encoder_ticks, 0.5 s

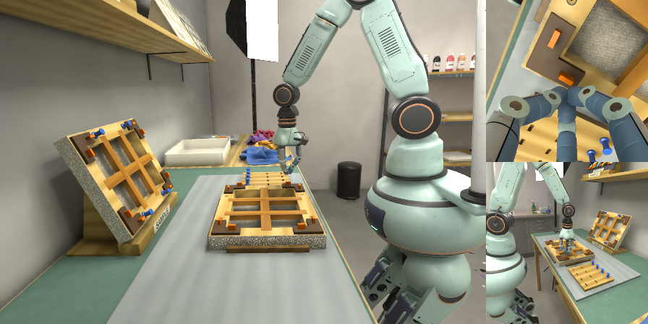R joints 18 11 131 4 31 -22, 320 -109 111, -1 0 -100, 100 1 -1, 0, tips 0 -6 147, 5 4 147, -6 4 147. Torso joints 288. Base. Camera 417 848 398, 5 -97 -26, -100 -5 -4
2255,2175,3542,2096,2405,1795,0,0,-6,147,5,4,147,-6,4,147,288,0,0,2048

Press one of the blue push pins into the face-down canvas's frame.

2285,2249,3397,2094,2477,1769,29,0,-23,147,19,12,147,-20,10,146,288,0,0,2048
